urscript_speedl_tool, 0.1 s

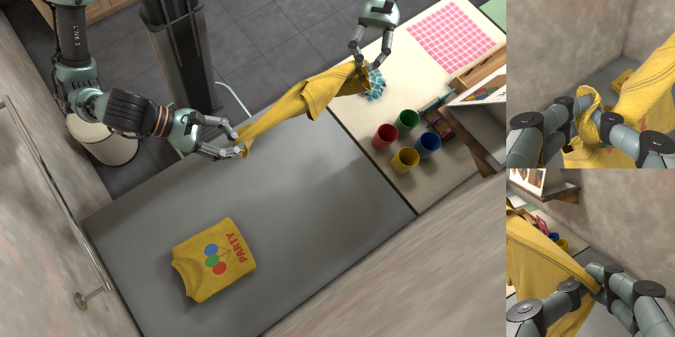R -30 744 314, 88 47 -9, -10 0 -99, 0, tips 0 -6 146, 12 3 147, -12 6 148. L 266 745 515, -24 47 -85, -96 0 27, 0, tips 0 5 144, 12 -5 146, -12 -8 147. Base. Camera 1197, 1 94 33, 100 -1 0

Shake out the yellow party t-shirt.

speedl(in_tool([0.000, 0.003, 0.003, 0.00, 0.00, 0.00]), a=5) # right
rq_move(255) # right
set_thumb([0.000, 0.000, 0.000]) # right
set_index([0.000, 0.000, 0.000]) # right
set_middle([0.000, 0.000, 0.000]) # right
speedl(in_tool([0.000, -0.003, 0.004, 0.00, 0.00, 0.00]), a=5) # left
rq_move(255) # left
set_thumb([0.000, 0.055, 0.040]) # left
set_index([0.000, -0.045, 0.025]) # left
set_middle([0.000, -0.044, 0.025]) # left
set_base([0.000, 0.000, 0.00])
